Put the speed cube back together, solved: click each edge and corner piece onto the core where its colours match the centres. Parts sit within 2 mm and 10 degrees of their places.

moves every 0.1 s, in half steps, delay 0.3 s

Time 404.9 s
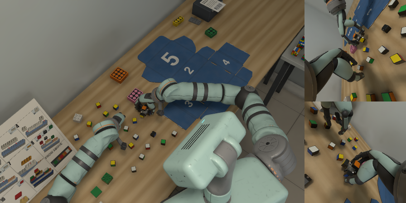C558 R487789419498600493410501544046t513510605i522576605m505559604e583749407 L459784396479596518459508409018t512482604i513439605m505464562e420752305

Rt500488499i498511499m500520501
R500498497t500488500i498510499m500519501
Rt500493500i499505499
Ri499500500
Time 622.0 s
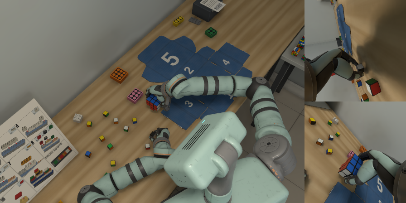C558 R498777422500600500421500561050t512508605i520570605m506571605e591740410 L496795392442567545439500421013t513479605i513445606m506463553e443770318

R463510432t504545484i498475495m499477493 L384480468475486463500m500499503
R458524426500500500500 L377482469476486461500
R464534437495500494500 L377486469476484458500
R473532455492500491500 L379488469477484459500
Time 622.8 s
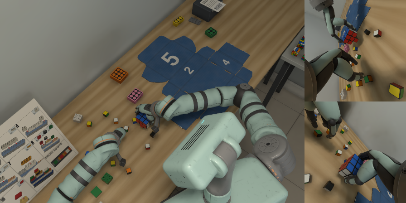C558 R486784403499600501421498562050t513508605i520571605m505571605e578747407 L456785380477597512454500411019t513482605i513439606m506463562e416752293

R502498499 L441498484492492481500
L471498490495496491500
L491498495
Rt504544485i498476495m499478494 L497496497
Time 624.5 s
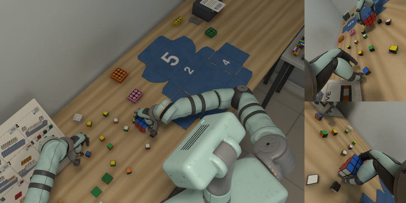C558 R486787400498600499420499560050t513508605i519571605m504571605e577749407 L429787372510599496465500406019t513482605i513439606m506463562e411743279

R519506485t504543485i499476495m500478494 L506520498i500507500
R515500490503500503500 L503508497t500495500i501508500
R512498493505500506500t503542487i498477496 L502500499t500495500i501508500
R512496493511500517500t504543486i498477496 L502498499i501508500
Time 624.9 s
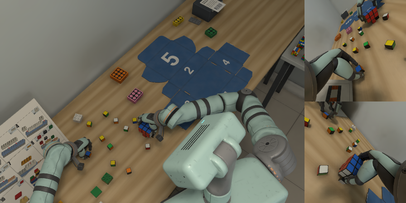C558 R490791397497600498418498558050t512508605i520571605m505571605e582752406 L430795371510599497465500406012t513479605i512444606m506463562e412748279

R514492489520500528500 L502496499t500497499i500505498
R520490486528500537500 L504490499t500492497i501509496m500500498
R521492485531500542500t504541487i498478496m500479495 L508482501501500504500t501487496i502511495m500500497
R521494485531500542500 L518466503506500513500
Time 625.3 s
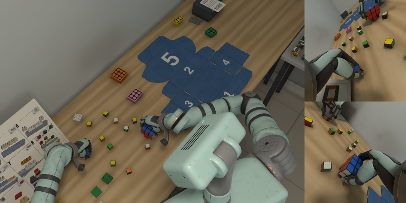C558 R492791396487599505419487557050t512508604i520570605m505571605e587755404 L430796371510599497465500406008t513476605i513449607m506463562e413749278

R521498485529500538500t504540488i498479496m499480495 L528454506508502522500m500500497e496490508
R517508486519500526500 L542460510511502532500t502488497
R511516491509500514500 L554474513517502543500m500500497
R506520495504500505500 L557484513519502549500
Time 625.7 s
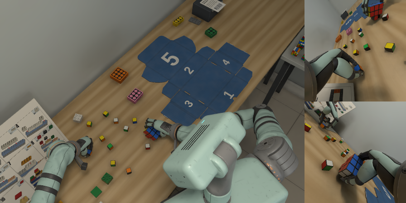C558 R495790393459587526429451550050t512508604i520570605m506571605e599765397 L433791372503600499465500406007t512476604i513450605m506463559e412747278

R505524496t505545483i498471494m500473492 L558490514519502549500
R503524497499500498500t506546480m500471491e500504497 L558496514519502549500m500500498
R502526499t506545480m500469491e499502498 L558500514520504550500
Rt506545480 L557504516520504550500
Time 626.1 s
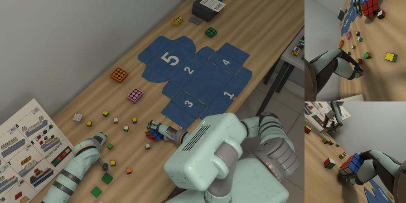C558 R497790392450580533434440546050t512512604i520575605m505575605e605770391 L443786375470595511464500407007t513476605i513450605m506463556e413748283

R501522502 L554510515519502549500m500500498
R500518503 L544510513517500540500
R498510504 L532506510513500528500
R495500507496500495500 L517502505505502516500
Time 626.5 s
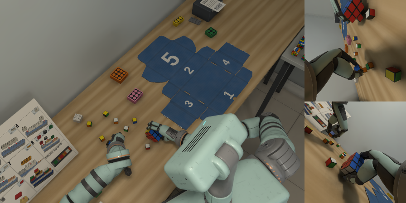C558 R497791391450580533435440546050t512515604i520577605m506577605e605770391 L455786378438574526462500408007t513476605i513450605m506463555e420760293

R492486509495500494500
R488468510489500483500
R484452513483498473500i498470495m499471492e455452547
R484448521478492466500t505545482i498473496m499474493e451424560
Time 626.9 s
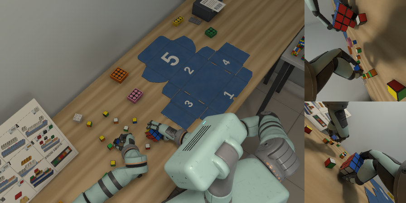C558 R497790392452582531433443547050t512513604i520575605m506575605e605769392 L460787380426559531461500408007t513476605i513450605m506463553e427768299

R481450534476486461500t505542484i498475496m499475493
R479460548479476458500t505540485i497476496m498476494
R478472559481468461500t505539487i498477497m498477495 L502498499
R476484571485462469500m499478495
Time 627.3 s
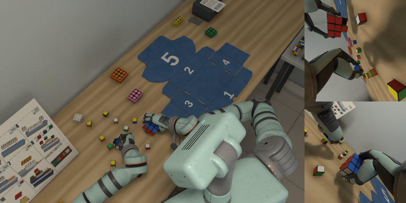C558 R494782396470594517421465551050t512511604i521573605m507574605e597759401 L460787380426560531461500408007t513476605i513450605m506463553e427768299

R474496578490460475500t504539487
R477504567496464485500
R484508549501472494500t504541486
R495506525502484499500t504542485
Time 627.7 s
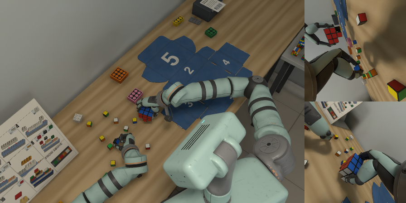C558 R489778411495600501405495531050t512510604i521573605m506573605e588738411 L460787380426560531461500408007t513476605i513450605m506463553e427768299

Rt505543484m498477494
R502498499
R500498497
Rt505542485i497477496
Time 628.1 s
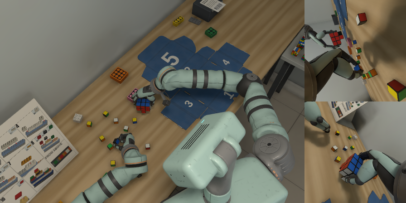C558 R486779420500600500401500514050t512511604i521573605m506573605e582736411 L460788380426560531461500408007t513476605i513450605m506463553e427768298

hold
L499498498
R500498497
Rt505541486
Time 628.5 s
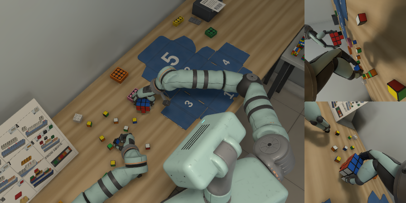C558 R486780420500600500401500514050t512511604i520573605m505573605e582736411 L460788380426560531461500408007t513476605i513450605m506463553e427768298

hold
hold
R504506473501492502500
R508516447500482503500
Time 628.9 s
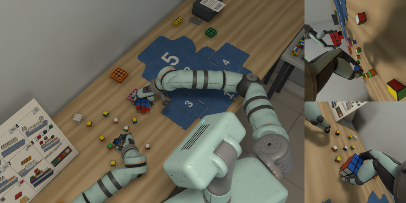C558 R486780420500600500401500514050t512510604i520573605m505573605e582736411 L460788380426560531461500408007t513476605i513450605m506463553e427768298

R513526425498474504500
R515534411497470505500t502532492i499483499m500483497
R512536429498476504500t501511499i500494500m500494499
R507534455498486501500t500499500i500501500m500501500
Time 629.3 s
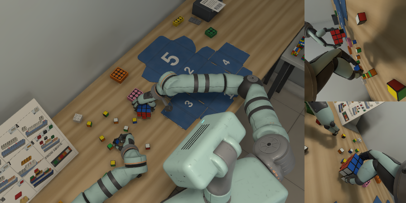C558 R487783412499600500400499505050t512510604i520573605m505573605e584738411 L460788380426560531461500408007t513476605i513450605m506463553e427768298

R504524476498492501500t500499500i500501500
R502514490t500499500i500502500m500502500
R500506497500500500500t500499500i500502500m500502500
R502500499504500499500t501496499i500506500m500506500
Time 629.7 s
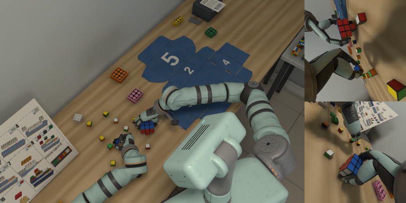C558 R489791399496600498401496490054t512508605i520574605m505574605e586745409 L460788380426560531461500408007t513476605i513450605m506463553e427768298

R502496496517500502500t501489499i500509500m500510500
R502496493531500503500t501492500i500506500m500507500
R501498492544500503500t500496500i500501500m500502500
R500498490552500501500t500501501i500497500m500497500
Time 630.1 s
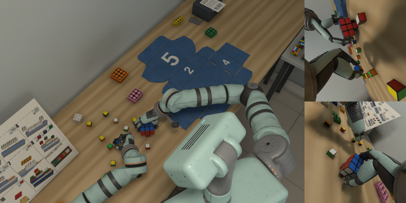C558 R489792399496600501401496489061t512505604i520578605m505578605e586746408 L460788380426560531461500408007t513476605i513450605m506463553e427768298

R501498489554500503500i500496500m500496500
R500500490555500504500m500496500
R500500490552500504500t500501500
R501498492547500503500t500501500i500498500m500498500
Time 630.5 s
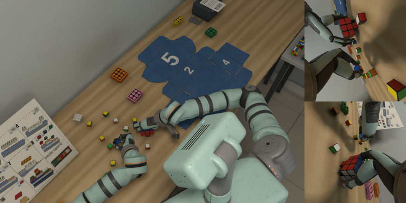C558 R489792398494593535401498487070t512499604i520580605m505582605e585749407 L460788380426560531461500408007t513476605i513450605m506463553e427768298

R501498494533500502500t500507500i500492500m500493500
R502498496517500502500t500511500i500488500m500488500
R500498497508500501500i500488500m500488500
R502498499t500498500i501500500m500497500 Li501509497m500499499
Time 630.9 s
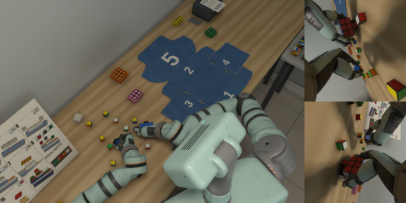C558 R489792397491575566401500487065t513501605i520577605m505578605e582756404 L460788380426560531461500408007t513476605i513450605m506463553e427768298

R502494499t501518498i499493499m500493498
R502488499t503539491i498483497m500485495
R502470499t505552481i498475495m500477492
R502452499t504550482
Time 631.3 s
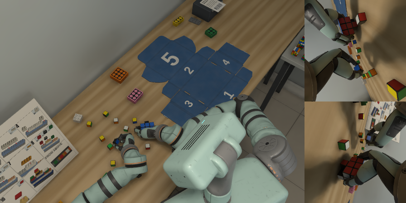C558 R489792397491571570401500487054t513504605i520570605m505570606e581758403 L460788380426560531461500408007t513476605i513450605m506462553e427768298

R502446499t505551479i498471493m499473491
R500452497
R500470497
R502488499t505549481i497472494m499474492
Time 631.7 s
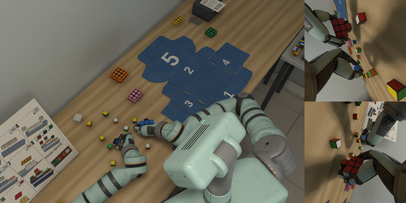C558 R489785398491571570401500487050t513508605i521570605m506570605e581756404 L460788380426560531461500408007t513476605i513449605m506462552e427768298

Rt504545484i498474495m499476493
Rt503541487i498477496m499478494
Rt503537490i498479496m500480495
Rt502535491i498480497m500482496
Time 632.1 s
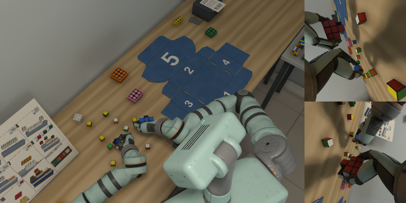C558 R489780397491571570401500487050t513508605i520570605m505570605e580753405 L460788380426560531461500408007t513476605i513449606m506462552e427768298

R501494502494504499500t502533492i499481497m500483496 L511500504
R502490509484508500500 L529506513501500502500
R504486517472514500500t503540489i498478496m499479495 L539516520503500503500
R504482527460520502500t504546484i498474495m499476493 L541528518504500505500
R506480529453524502500t505550480i497472493m499474491 L531532513502500506500t501494499i501505499
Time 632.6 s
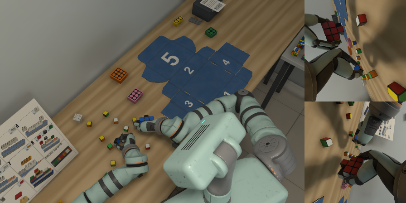C558 R489780398493573568401500489051t513507605i520570605m505571605e580753405 L461788381426560531461500408007t513476605i513449606m506462552e428768299

R509484521451524504500 L519528505t499500500i500501500
R513488513453522505500t504549481e521482506 L510520497501500502500t500501500i500499500
R518492506451524506500m500475492 L508514494t500502500i500499500
R522496498451524509500t504547483i499474494m500476493 L506506495t500502500i500498500
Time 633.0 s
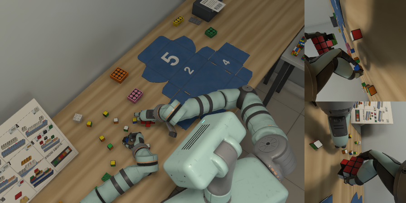C558 R490777403501591542400498505050t513508605i520570605m505570605e581749407 L469795385424556532461500408008t513476605i513449606m506462552e435774304

R526502491452524514500t503544486i499476495m500478494 L506498498t500503500i500497500
R529506484453524515500t503541488i499477496m499479495 L506486498t500507499i499492499m500501504
R532510476454522517500t503538489i498479496m499480495 L509470495i500492499m500500504e499496508
R537516467455522518500t503537490i498480496m499481495 L498456494498502494500t500502500i500495500m500500505e485484507
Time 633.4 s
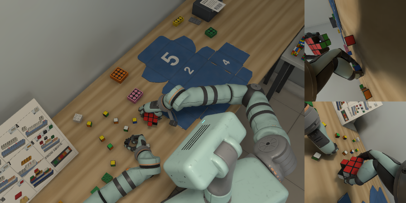C558 R494777403499600505403498524050t513508605i520570605m505570605e587747408 L470798385423556532461500408011t513478605i513447606m506462552e437775303

R543520457455524521500t502536491i498480497 L472448497491508486500i500498500m499500505
R545524448456524523500t503539489i499479496m500480494 L447446495484514477500
R546530442458522524500t503542488i499477496m500478494 L428446491476516468500m500501504
R544534446461520524500t501522497i499488499m500489498 L427448477473518463500m500501503
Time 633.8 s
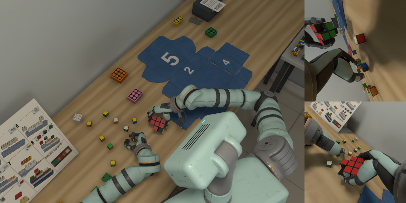C558 R501780396483594471409497542050t513507604i520570605m505570605e600753404 L470791384426559532460500408020t513483604i513439605m506462557e436774305

R537536457464518519500t501500500i499500500m499500500 L440448458471520462500m500500501
R526534471472514513500t500499500i499501500m499501500 L461452449473518467500m500500501
R513526484484508505500t500499500i500502500m500502500e516524466 L478462454479512474500
R505516493491502502500t500499500i500502500m500502500 L489478468486508483500
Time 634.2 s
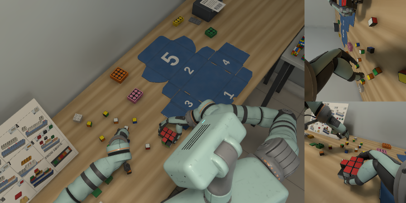C558 R510787384461576449418497558051t512507605i520570605m505570605e618764390 L456781380447580528447495415018t513482605i513439605m505463562e420757297

R502508499t500499500i500503500m500503500 L496490485
R500494500t500492499i500508500m500508500
R500476500t500491499i500512500m500512500
R502458499503496500500t500494500i500508500m500508500
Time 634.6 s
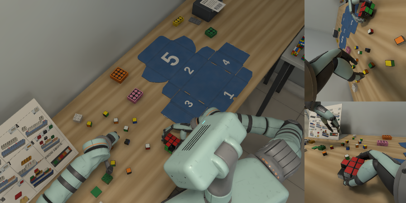C558 R513792381455568442422501562057t513504604i520572605m505573605e624769382 L452775372464591521439494421018t513482605i513439605m505463562e411743287

R500442497508488501500i500502500m500503500
R499442498515476503500t500501501i500498500m500498500
R499458498523464502500
R497476497528456503500
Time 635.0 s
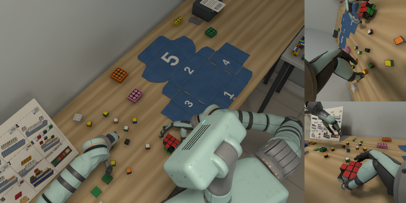C558 R513786381456569442420500560075t512496604i520583606m505583606e624766384 L452775372464591520439493421018t513482605i513439605m505463562e411742286

R497488497528452503500e470486527
R497492497527452504500
R497494497528454506500
R496496495529454504500
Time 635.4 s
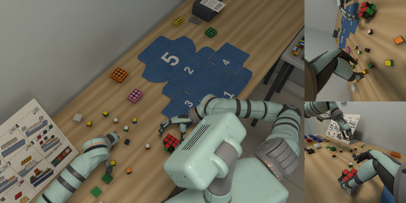C558 R512779381471579445406489534072t512497605i520581606m505581606e621758393 L452775372464591520439493421018t513482605i513439605m505463562e411742286

R498496494528452503500
R499496496528452503500
R499496496528454503500
R499494496529454504500
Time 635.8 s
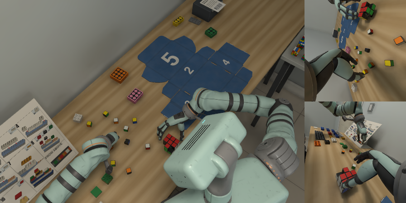C558 R512779381487589456402483495072t512497605i520581606m505581606e614756398 L452775372464591520439493421018t513482605i513439605m505463562e411742286

R499496493529454504500
R499498493528454503500
R501500494528454503500
R501512494528456503500
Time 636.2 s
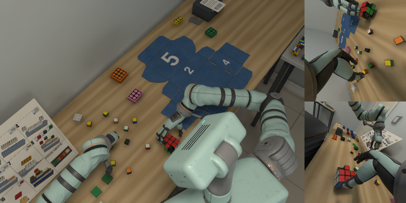C558 R512779380497596474411485457072t512497605i520581606m505581606e606753402 L452775372464591520439493421018t513482605i513439605m505463562e411742286

R501532494524462501500
R502544496517474502500
R502546499508488501500e493534485
R502536499503496500500t500504500i500495500m501495500
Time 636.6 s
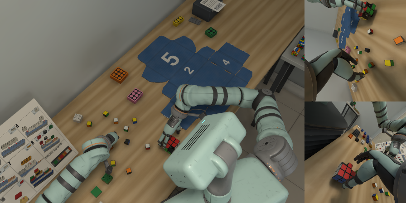C558 R512782380500600494432496427072t512497605i520581606m505581606e598751405 L452775372464591520439493421018t513482605i513439605m505463562e411742286

R502522499t500510500i500490500m501489500
R502510499t500510500i500489500m500489500
Rt500510500i500490500m500488500
Rt500506500i500491500m500498500
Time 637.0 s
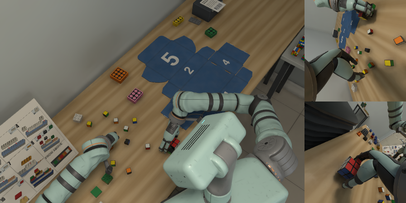C558 R512791380500600500439500421067t512499605i520578606m505579606e596757403 L452775372464591520439493421018t513482605i513439605m505463562e411742286

Rt501518499i500493500m500492498
Rt503538492i499485498m499483495
Rt505551482i498476495m499476492
Rm499476492
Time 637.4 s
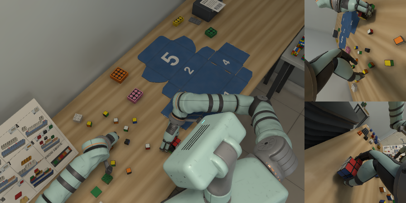C558 R512792380500600500438500421053t512505605i520570606m506570606e596758402 L452775372464591520439493421018t513482605i513439605m505463562e411742286

Rt506550479i497471493m500474491
Rt508547478i495461489m500486496
R500496497t507543482i495467493m501489497
R500492497t506536487i494471495m501492499
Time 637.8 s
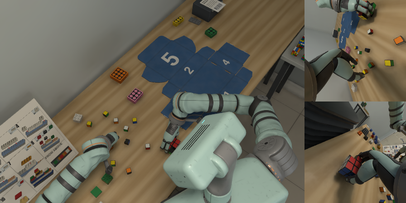C558 R512792380500600500438500421041t511513605i523574605m504558602e596758402 L452775372464591520439493421018t513482605i513439605m505463562e411742286

R502478499t507529491i493476496m500496499
R497462500500504500500t506521495i494479497m500499500
R477444506500516500500t505513498i495484499m501503501
R456430513500528500500t503507499i497486499m501506501
